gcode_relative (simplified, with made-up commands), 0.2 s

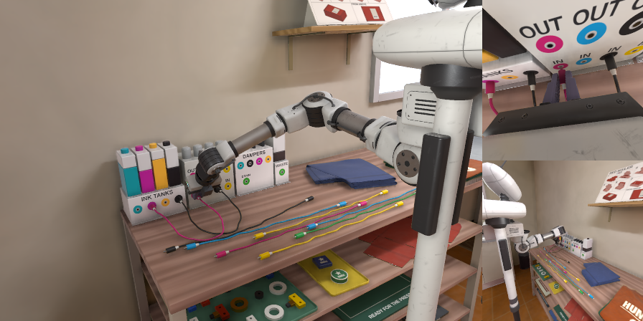R 855 315 58, 68 -1 -74, 0 -100 1, 13. Base. Camera -196 701 532, 84 -45 -31, -49 -87 -6

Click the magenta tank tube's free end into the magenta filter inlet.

G91 G1 X5.7 Y-0.2 Z-0.1 A0.0 B0.0 C0.0 S0.0
